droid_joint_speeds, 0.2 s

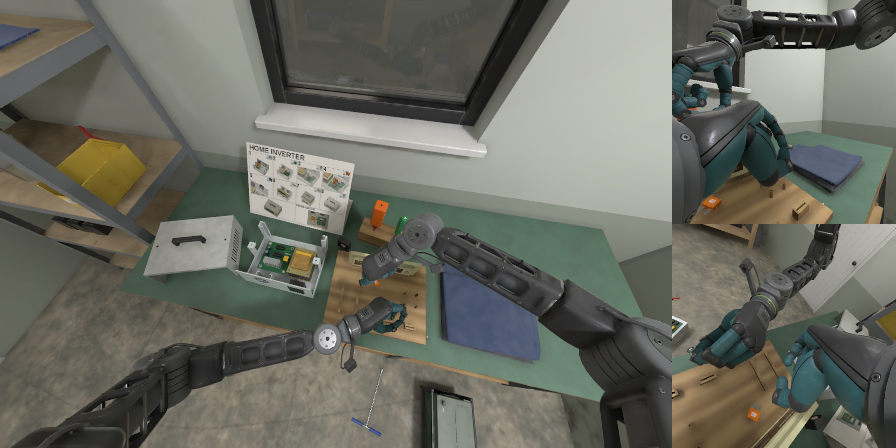R joints 70 36 -89 94 104 -68 -70, 446 -62 191, 3 -7 -100, -52 85 -8, 10, tips 18 29 107, 18 65 108, 7 43 74, -10 40 66. L joints 14 25 -69 102 103 10 -43, 358 -151 149, 10 -83 -55, -76 29 -58, 0, tips 18 -38 106, 20 -52 107, 7 -45 65, -10 -42 57. Torso joints 478. Base. Head 11 59. Camera 227 14 827, 51 10 -86, 20 -98 0

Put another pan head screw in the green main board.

[-0.02, 0.24, 0.05, 0.28, -0.16, 0.33, 0.62, 0.90, 0.000, 0.000, 0.000, 0.000, 0.000, 0.000, 0.000, 0.000, 0.000, 0.000, 0.000, 0.000, -0.08, -0.38, 0.03, -0.15, 0.38, 0.54, -0.18, 1.00, 0.000, 0.000, 0.000, 0.000, 0.000, 0.000, 0.000, 0.000, 0.000, 0.000, 0.000, 0.000, 0.000, 0.000, 0.000, 0.00, 0.00, 0.00]
